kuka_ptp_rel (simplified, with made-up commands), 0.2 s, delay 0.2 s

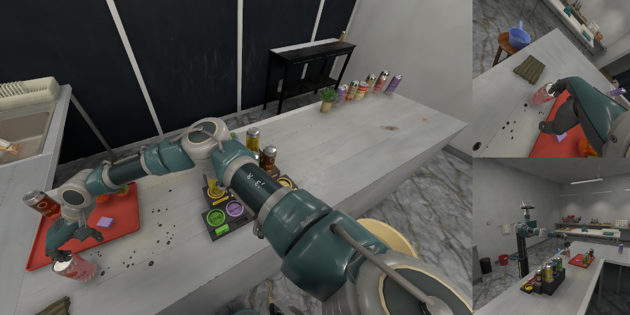R joints 84 -4 -107 68 111 -39 -33, 487 260 165, 0 1 -100, -8 100 1, 65, tips 15 7 124, 24 87 126, 6 87 125, -10 40 66, -22 39 60. Torso joints 894. Base. Head -28 46. Camera 127 -47 716, 61 -32 -72, -47 -88 0

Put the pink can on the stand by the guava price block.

PTP_REL {A1 0.10, A2 0.57, A3 0.02, A4 0.65, A5 -0.04, A6 0.17, A7 0.01}
GRIP(65.4)
SET_base({forward -1.0, left 23.6, turn_left 0.01})
